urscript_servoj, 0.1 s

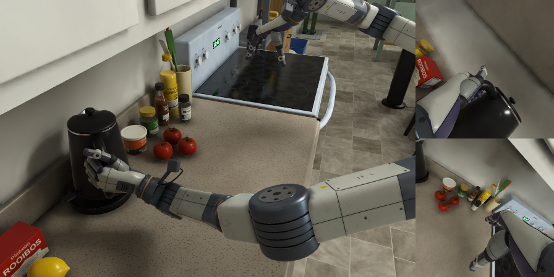R joints 100 28 -76 92 -114 91 -120, 622 -84 1220, 0 0 -100, 100 0 0, 96, tips 15 -12 123, 21 106 124, 4 106 125, -13 107 122, -28 104 102. L joints 72 44 -103 58 131 59 55, 794 435 1112, 91 -31 28, -26 -94 -21, 0, tips 56 -99 78, 22 -46 80, 5 -47 79, -12 -46 74, -29 -48 71. Torso joints 755. Base. Camera 208 812 1560, 48 -69 -54, -82 -58 0
servoj([1.7414, 0.4921, -1.3238, 1.5993, -1.9857, 1.5900, -2.0912]) # right
rq_move(0) # right
set_thumb([0.015, -0.012, 0.123]) # right
set_index([0.021, 0.106, 0.124]) # right
set_middle([0.004, 0.106, 0.125]) # right
set_ring([-0.013, 0.107, 0.122]) # right
set_little([-0.028, 0.104, 0.102]) # right
servoj([1.2633, 0.7709, -1.7970, 1.0048, 2.2792, 1.0274, 0.9570]) # left
rq_move(255) # left
set_thumb([0.056, -0.099, 0.078]) # left
set_index([0.022, -0.046, 0.080]) # left
set_middle([0.005, -0.047, 0.079]) # left
set_ring([-0.012, -0.046, 0.074]) # left
set_little([-0.029, -0.048, 0.071]) # left
set_torso([0.755])
set_base([0.000, 0.000, 0.0000])

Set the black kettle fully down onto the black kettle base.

servoj([1.7417, 0.4996, -1.3217, 1.6123, -1.9845, 1.5922, -2.0859]) # right
servoj([1.2620, 0.7620, -1.7873, 0.9883, 2.2774, 1.0333, 0.9690]) # left
set_index([0.022, -0.047, 0.078]) # left
set_middle([0.005, -0.048, 0.077]) # left
set_ring([-0.012, -0.047, 0.073]) # left
set_little([-0.029, -0.048, 0.072]) # left
